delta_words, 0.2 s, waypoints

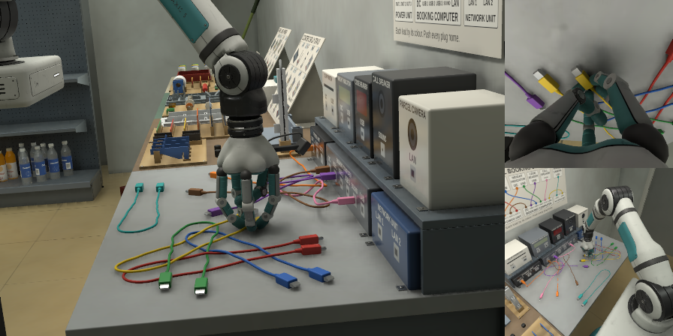R -24 362 1149, 1 100 0, -66 1 -75, 30, tips 0 28 100, 13 -3 148, 12 17 146, -12 16 146, -14 -4 149. Base. Camera 379, -2 23 97, 100 7 0

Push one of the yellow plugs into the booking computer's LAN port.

R right 1 up 7 near 1 tipaway 0 close 1t500500500i490500494m500500500r500500500l510501495 B500500500
